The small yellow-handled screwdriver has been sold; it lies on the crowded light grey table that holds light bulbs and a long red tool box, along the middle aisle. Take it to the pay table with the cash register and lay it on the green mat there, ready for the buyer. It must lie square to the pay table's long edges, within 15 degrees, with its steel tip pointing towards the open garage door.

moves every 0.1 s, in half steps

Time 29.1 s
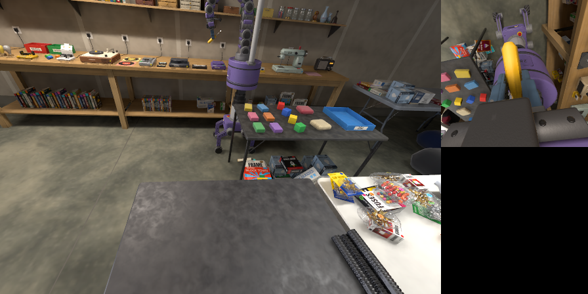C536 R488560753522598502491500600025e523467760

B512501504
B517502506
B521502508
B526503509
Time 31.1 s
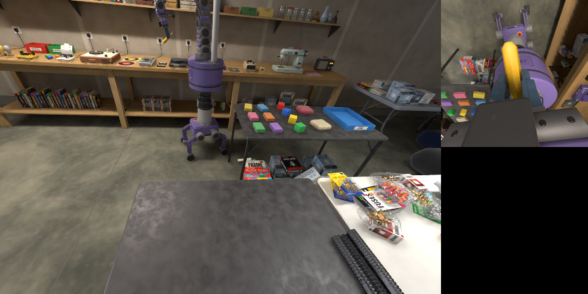C536 R391561698521597508465500594025e427467716

B575509526
B573509526
B574509527
B573509527
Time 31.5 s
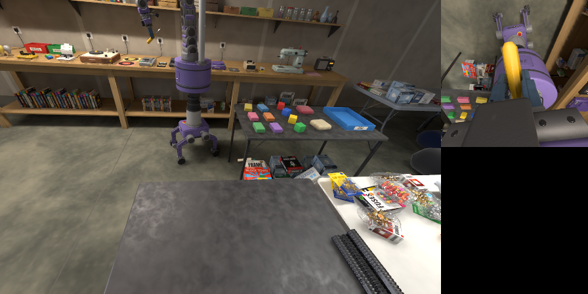C536 R365561676520597510458500591025e399467697

B572509526
B571509525
B571508525
B570508525
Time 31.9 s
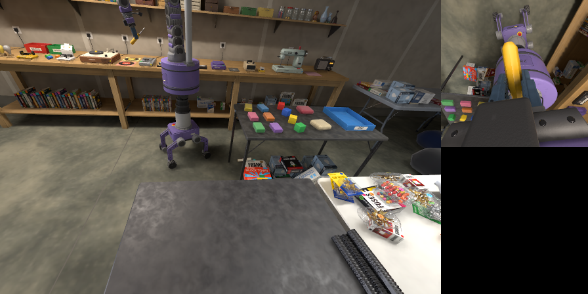C536 R341561653519597511451500587025e373467677

B567508524
B564508523
B562507523
B560507522
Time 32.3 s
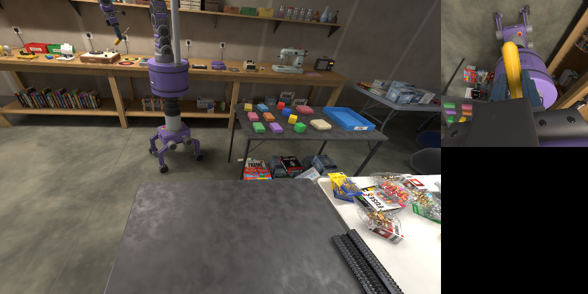C536 R322561631518597513445500583025e352467656

B557507520
B553506519
B549506518
B547505517
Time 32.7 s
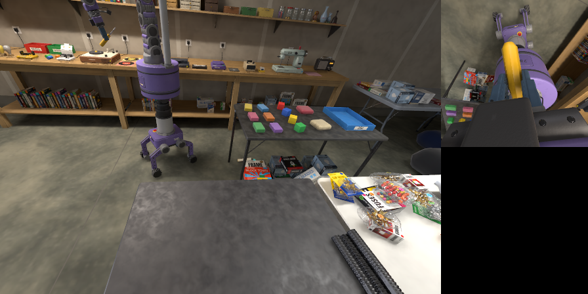C536 R307561611518597514440500580025e335467638

B542505515
B538504513
B534504512
B530503511
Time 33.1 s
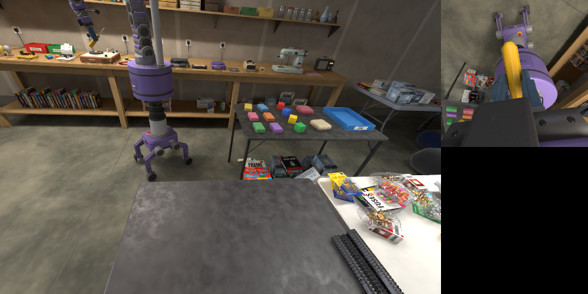C536 R297561597517597514437500578025e324467624

B525502509
B520502507
B516502506
B511501504
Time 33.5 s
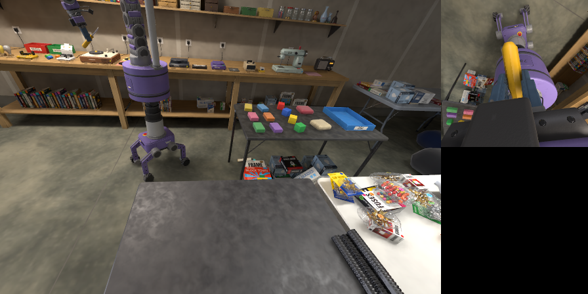C536 R293561590517597515435500576025e317467617

B506501502
hold
B503501501
B506502501
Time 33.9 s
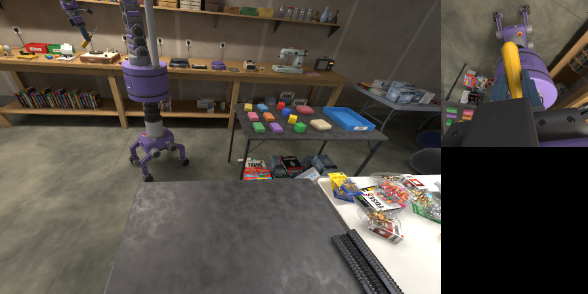C536 R292560589517598515435500576025e316467615

B509504501
B513505502
B517506503
B520508504
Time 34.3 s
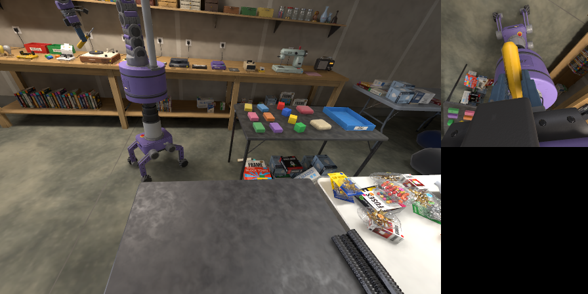C536 R289561582517597515434500576025e313467610

B524509504
B527510505
B530512505
B534513506
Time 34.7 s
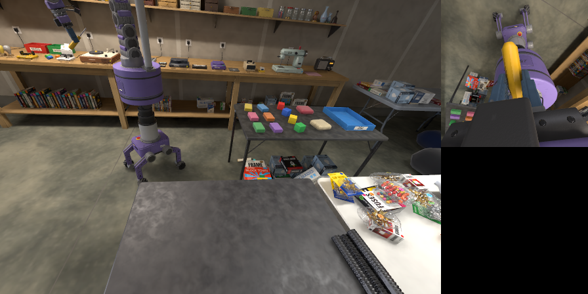C536 R283561570517597515433500575025e308467598

B537514507
B540515507
B543517507
B546518508
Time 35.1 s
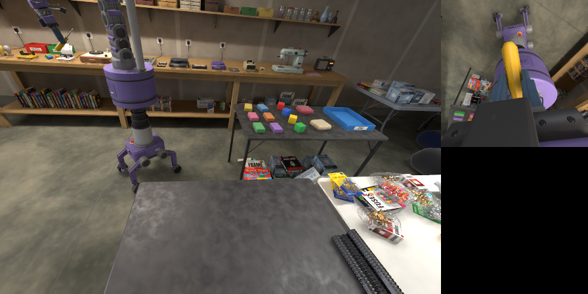C536 R276561551516597515432500573025e300467580

B548519508
B551520509
B552520510
B555521510
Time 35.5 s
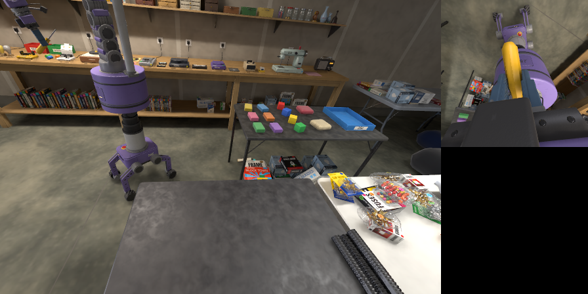C536 R267561527516597516430500571025e291467558

B557522510
B561523510
B562524511
B563525511
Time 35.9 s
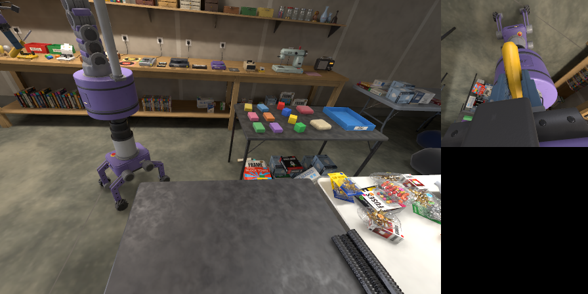C536 R257561499515597516427500569025e280467531

B564525511
B566526512
B567527512
B569527512
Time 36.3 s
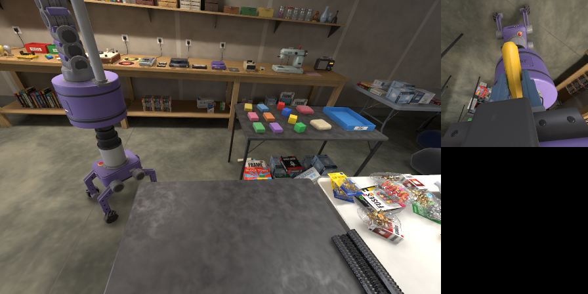C536 R248561468515597517425500566025e270467501

B568526512
B569527512
B570527512
B571528512
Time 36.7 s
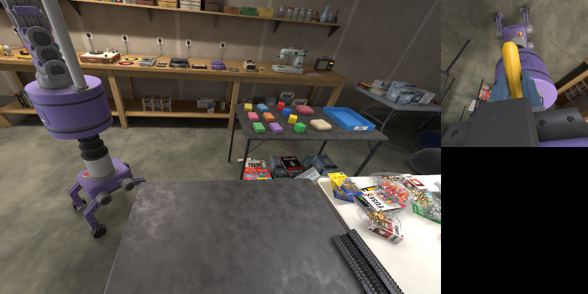C536 R240561435514597517423500563025e260467469

B571528513
B569527512
B571527512
B570527512
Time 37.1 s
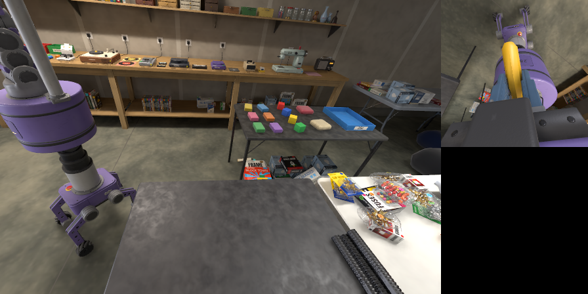C536 R232561401513598518420500560025e251467436

B569528512
B567527512
B567526512
B565525512
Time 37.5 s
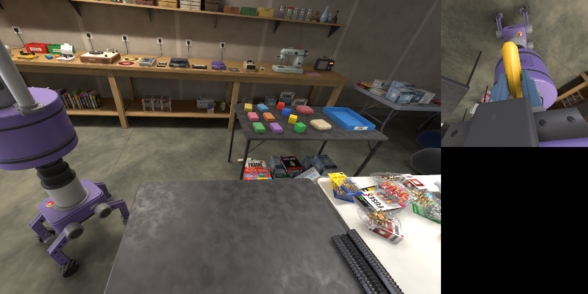C536 R227561368513597519418500557025e244467404

B564525511
B563524511
B561524511
B559523510
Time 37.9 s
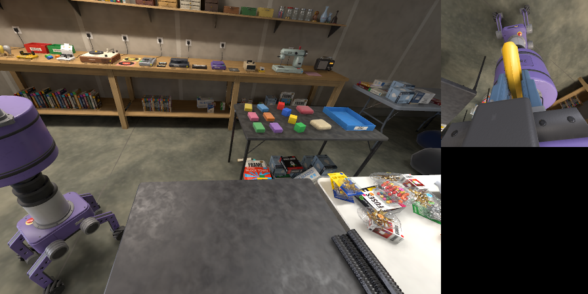C536 R222561338512597519416500555025e238467373

B556522510
B555522510
B553521509
B551519509
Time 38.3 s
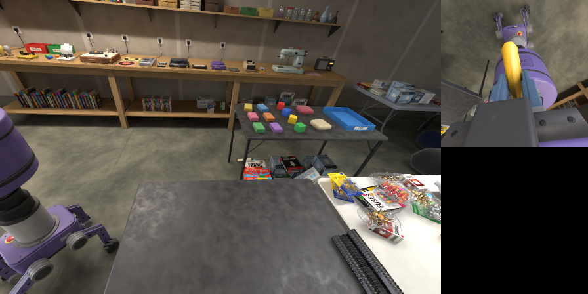C536 R219561311511597519415500552025e234467347

B548518509
B545518508
B542517507
B539515507
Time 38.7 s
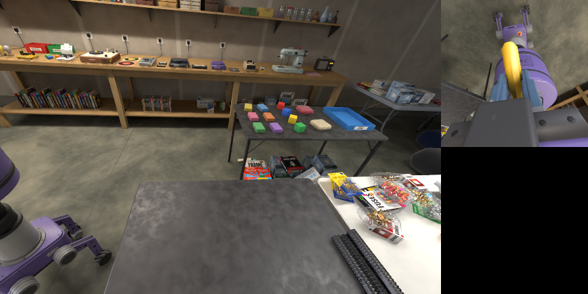C536 R218561289511597520413500550025e232467325

B536513506
B533512506
B530512505
B527511504
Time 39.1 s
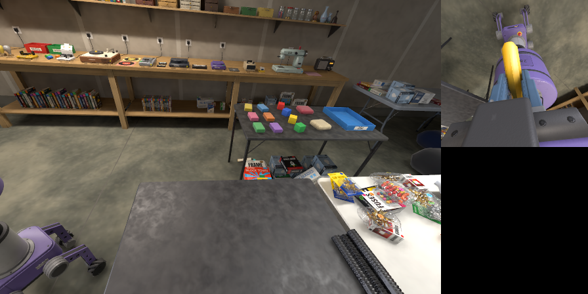C536 R216561274511597520413500549025e230467309

B524509504
B520507504
B516506503
B513505502
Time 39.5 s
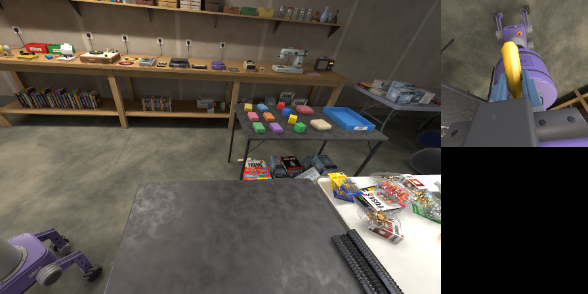C536 R216561264510597520412500548025e229467299

B509504502
B506502501
hold
B503501499
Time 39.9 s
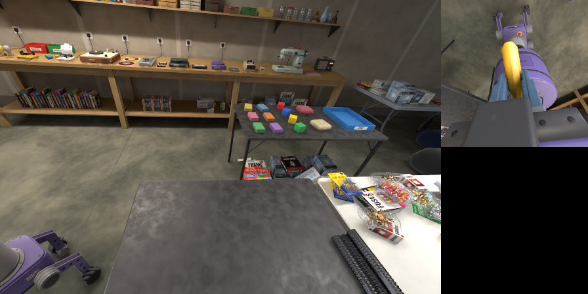C536 R216561262510597520412500547025e229467296

B507503497
B513506495
B519508492
B524511490
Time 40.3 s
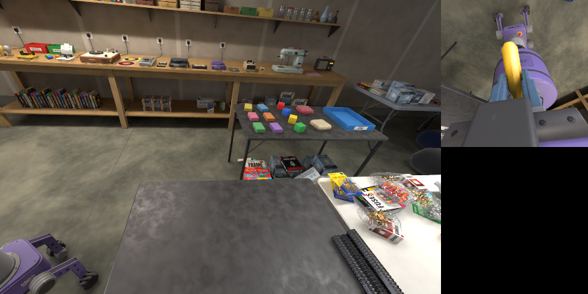C536 R213561256511598519413500549025e227467290

B530513488
B534514486
B539515484
B544517482
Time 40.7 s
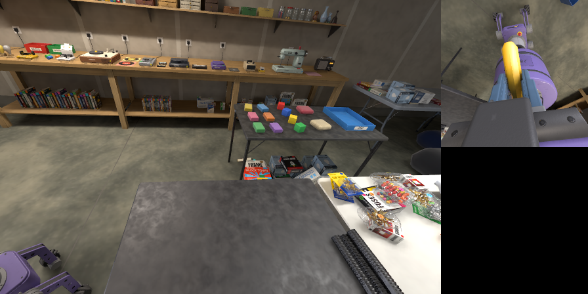C536 R208561241512598519415500553025e224467275

B548519480
B551521479
B556523478
B559524476
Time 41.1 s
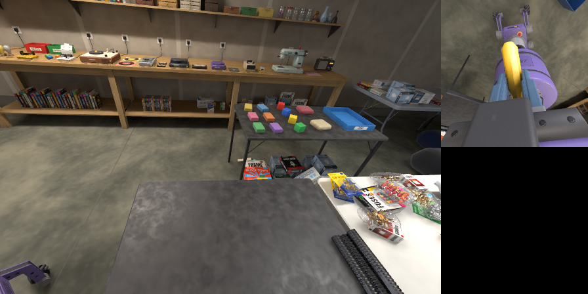C536 R198561219513598518419500558025e217467254

B561524475
B563525475
B565526474
B567526473
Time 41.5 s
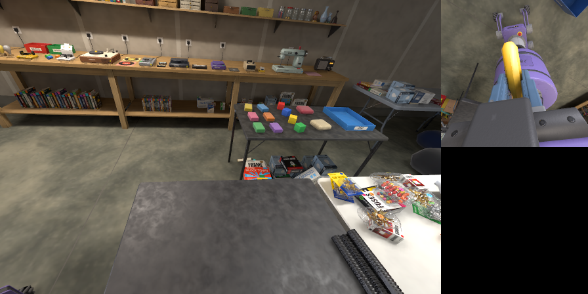C536 R186561194514597517424500565025e207467228

B568527472
B568527472
B568527473
B568527473
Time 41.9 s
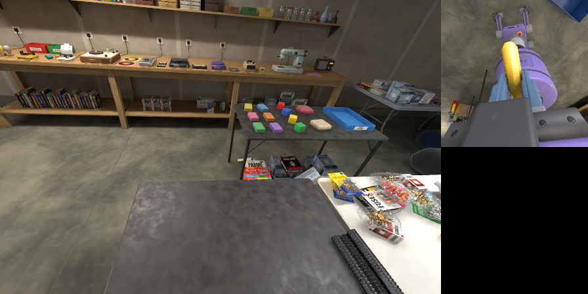C536 R170561169516597516429500571025e193467200

B567526473
B565525474
B563525474
B560524475
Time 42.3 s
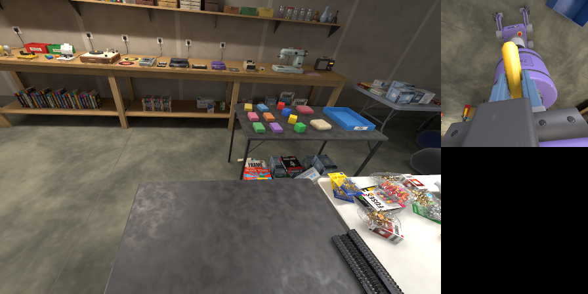C536 R152561146517597515435500576025e178467175

B558523476
B554522478
B550521480
B547519481
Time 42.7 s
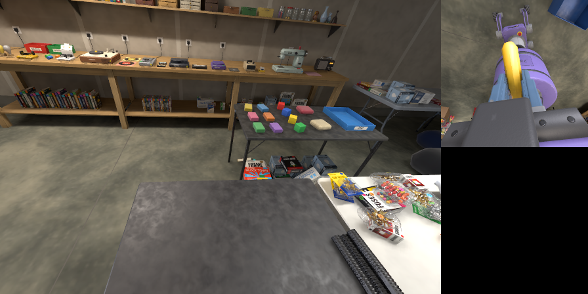C536 R137561128518597513441500580025e164467155

B543517483
B539516484
B533514486
B529512488
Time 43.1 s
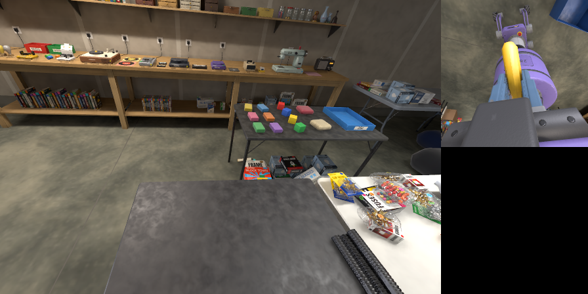C536 R125561116518597513444500583025e153467142

B523509491
B518507493
B512505495
B506503497
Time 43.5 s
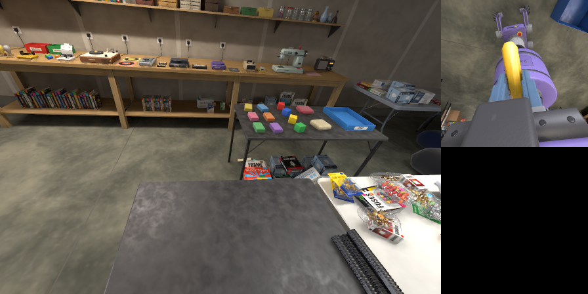C536 R120561112519597512446500584025e147467135

B504501498
B508500495
B516499490
B525499484
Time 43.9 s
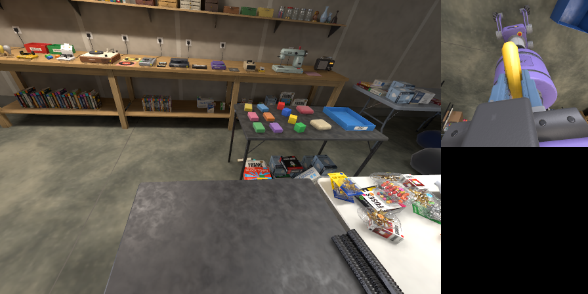C536 R115561111519598512448500585025e144467134

B534499477
B542499472
B550498468
B556498464
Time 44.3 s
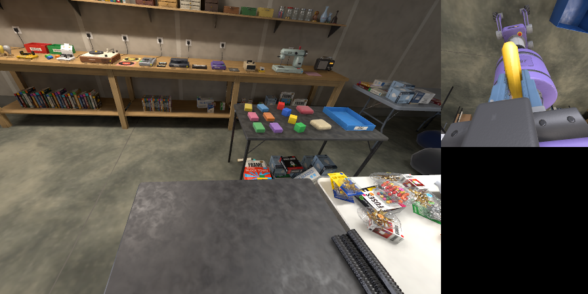C536 R094561108520598510456500590025e126467128

B561497460
B564497458
B567496456
B568496456
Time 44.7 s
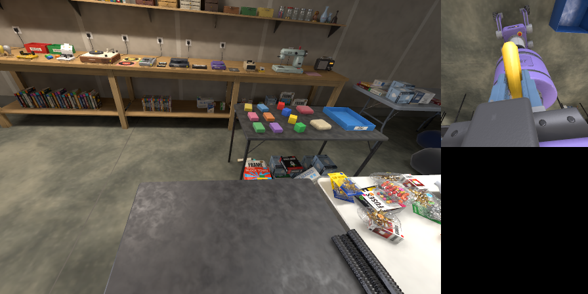C536 R063561107521597508468500595025e099467124

B569496455
B568497456
B564497458
B560497461
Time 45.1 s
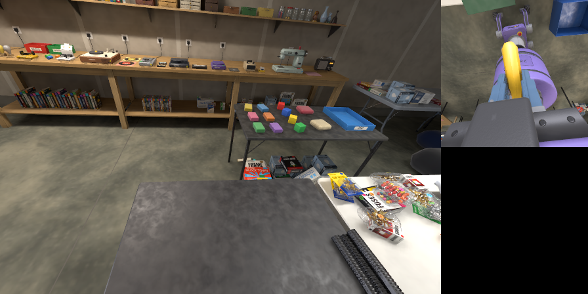C536 R032561111522597505481500598025e069467123

B556497464
B550498467
B542499472
B535499477
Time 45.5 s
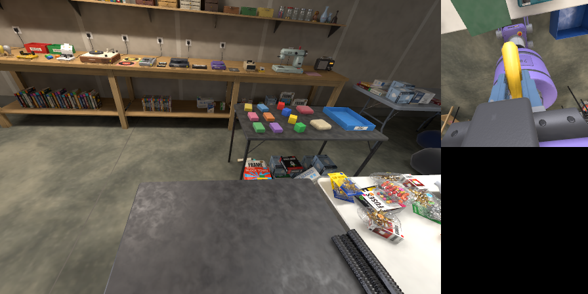C536 R010561116522597502490500599025e047467124

B526499483
B517500489
B508500495
hold
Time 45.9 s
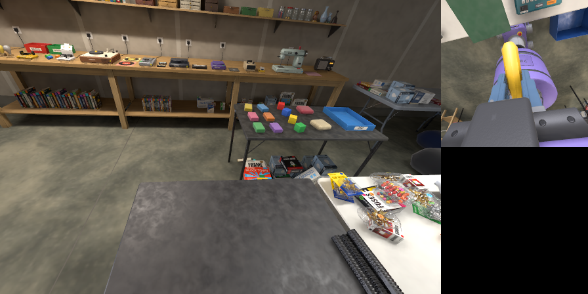C536 R003561118522597502493500600025e039467125

hold
hold
hold
R501512494496486500500
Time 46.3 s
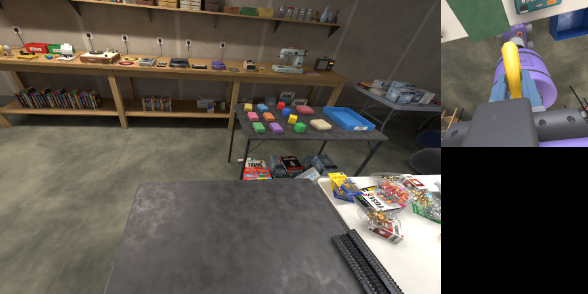C536 R003561118522597502491500600025e039467125

R500530487489472499500
R497548480484456496500
R495560475480444496500
R498568470477436497500
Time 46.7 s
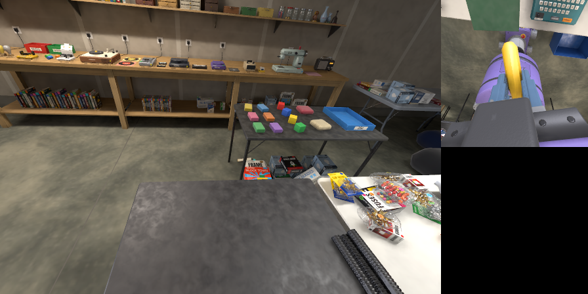C536 R002573113526597498457513589025e031473129

R499574468476432499500
R497576467474430498500
R496574469475430496500
R495572470474430498500
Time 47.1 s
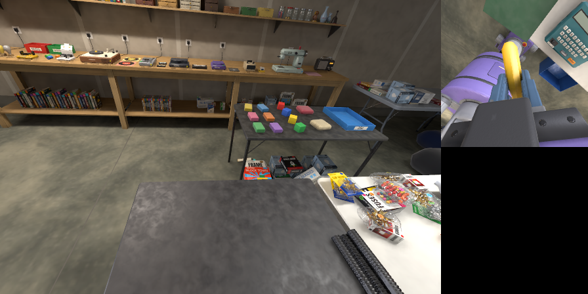C536 R001590106531595495419530551025e017486132

R498574470474430498500
R498574470475430496500
R496574469475432496500
R496578469474432498500
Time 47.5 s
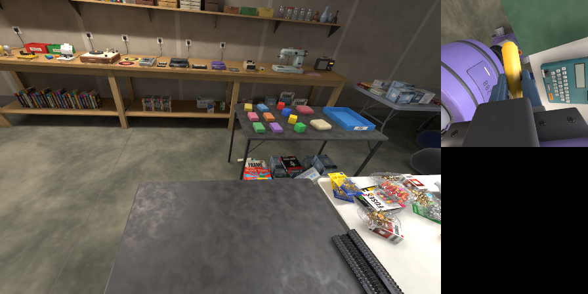C536 R001608099539592495408539497025e004502130

R497582467473432499500
R495586466471432498500
R497588467470432497500
R497590467469432499500
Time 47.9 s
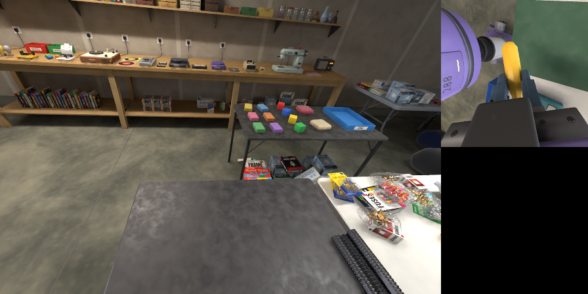C536 R000628091544590495425535444025e000520124

R497592467469432499500
R497590467470432497500e469580431
R494590468471432498500e467574412
R494592465469432499500e472578408
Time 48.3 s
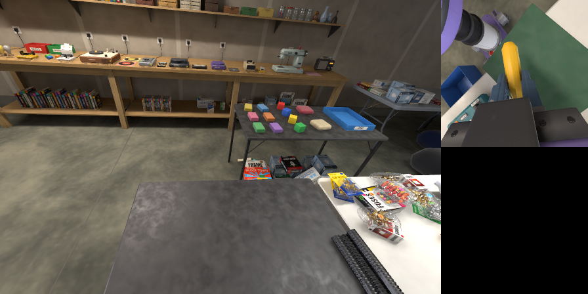C536 R000649084549587499464519408025e000538109

R494594465469434499500
R494596472473440499500
R496596478478452502500
R499586486487470502500
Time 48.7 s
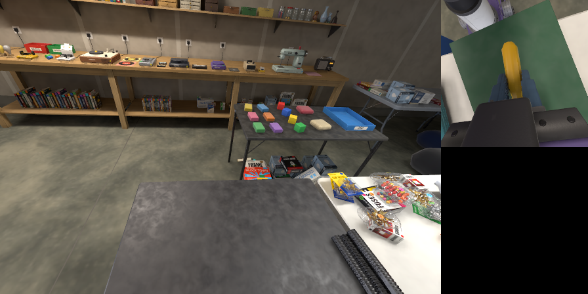C536 R000670078551586503503501400025e000558090

R498570495494488503500
R500548500
R500528500499500502500
R500512500
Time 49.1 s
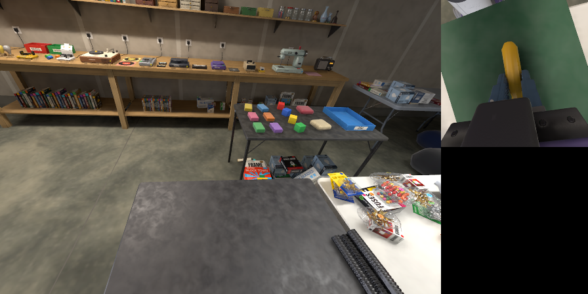C536 R000680078550586503506500400025e000568083

hold
hold
hold
R501498503e488502498
R502504501e487506495
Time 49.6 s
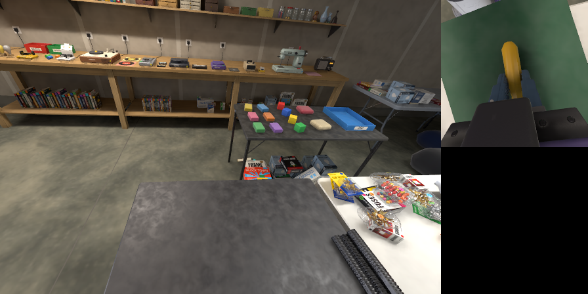C536 R000681078550587503506500400025e000569083

R501506503e489510494
R502508501e488510496
R502508501e486508497
R502496501e504500497
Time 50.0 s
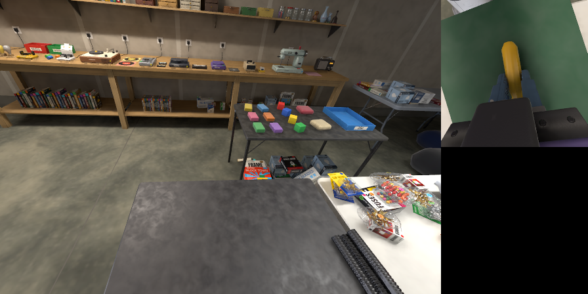C536 R000682078550586503506500400025e000570083

Re508502498
R504496502
hold
hold
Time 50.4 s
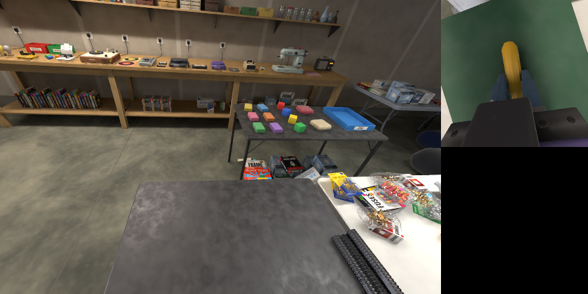C536 R000682078550587503506500400025e000570083

hold
R502496501500500500520
hold
hold
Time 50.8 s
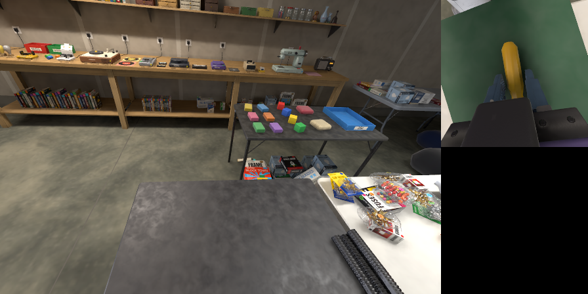C536 R000682078550587503506500400040e000570083

hold
hold
hold
R501494503
R499480502
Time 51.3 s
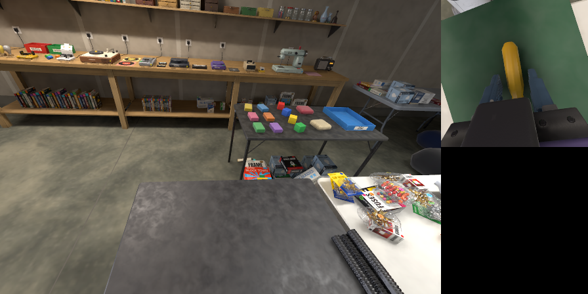C536 R000681078550587503506500400045e000569083

R495460502500500500540
R487438502498500504540
R478418499498500508540
R461408497499500520538
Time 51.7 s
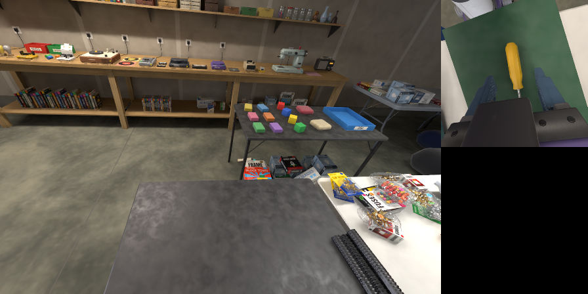C536 R000667078545589503506500400069e000557088

R452408497498500529500
R447416497497500532500
R449424498497500532500
R455436499497500530500
